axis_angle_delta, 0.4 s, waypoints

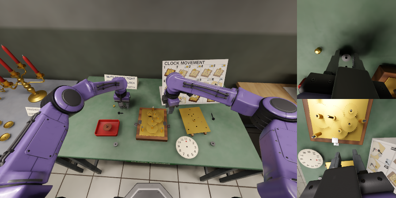R 532 -117 123, 0 1 -100, 98 21 0, 34. L 632 166 15, 0 0 -100, -6 -100 0, 38. Base. Head 0 50. Camera 127 0 696, 64 0 -77, 0 -100 0

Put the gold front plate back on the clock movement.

right position: -1.6 -17.2 -5.9; rotation: -0.03 0.05 -1.00 5.6
left position: 0.0 0.0 0.0
base: 0.0 0.0 0.0
